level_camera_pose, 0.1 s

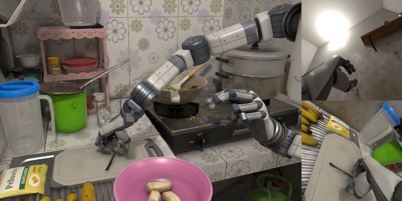R -112 438 702, 5 100 5, -98 4 20, 10, tips 18 29 106, 18 65 108, 7 43 74, -10 40 66, -21 40 58. L 122 205 484, -98 3 -21, -3 97 25, 21, tips 15 -29 124, 23 -64 125, 6 -65 125, -10 -40 66, -21 -40 59. Camera 455, 0 35 94, 100 0 0
R472610425505600505402504520010t500500500i500500500m500500500r500500500l500500500 L530551371402503479497597525021t500500500i500500500m500500500r500500500l500500500

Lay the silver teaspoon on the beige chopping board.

R472608425505600505402504520010t500500501i501499500r500500501 Li500499500m500499500r500499500l500500499
